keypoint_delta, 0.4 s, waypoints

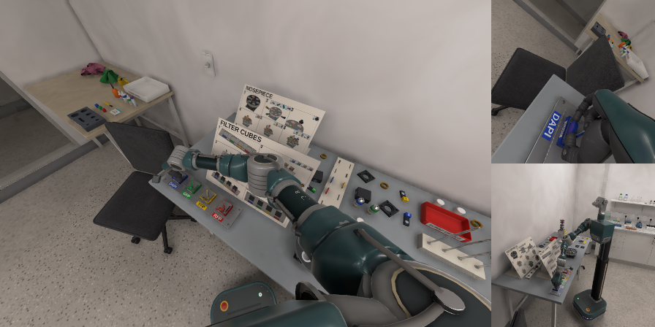R -322 646 434, 0 100 -1, -81 1 58, 11, tips 17 29 107, 18 64 109, 6 45 63, -10 43 56, -22 42 51. Base. Head -14 51. Camera 679, 0 78 63, 100 0 0

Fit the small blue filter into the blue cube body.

R500507500491500506509500494t500505497i501493496m500499500r500500500l501500500 B500500500
